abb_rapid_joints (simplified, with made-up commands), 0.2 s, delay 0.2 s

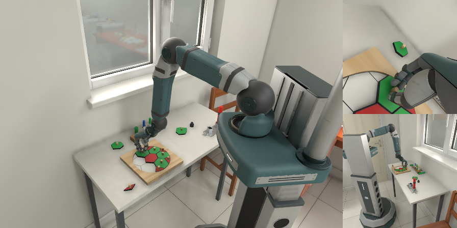R joints 46 70 105 -29 0, 422 -349 41, -3 4 -100, 69 -72 -5, 13, tips 15 31 124, 24 57 125, 7 60 125. Torso joints 791. Base. Camera 418 620 859, -13 -84 -52, -99 12 4
MoveAbsJ [45.7,70.0,105.0,-29.1,0.2], v10, fine, tool0;
g_MoveTo 12.8;
Set_thumb [15.2,31.1,124.3];
Set_index [24.4,57.4,125.2];
Set_middle [6.9,60.5,125.2];
Set_torso [790.6];
Set_base [0.0,0.0,0.0];

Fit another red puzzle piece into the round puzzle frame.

MoveAbsJ [46.5,65.9,103.1,-22.9,1.5], v200, fine, tool0;
g_MoveTo 26.3;
Set_thumb [15.2,26.1,124.3];
Set_index [24.2,67.8,125.2];
Set_middle [6.8,68.1,125.1];
Set_base [-0.1,0.0,0.0];
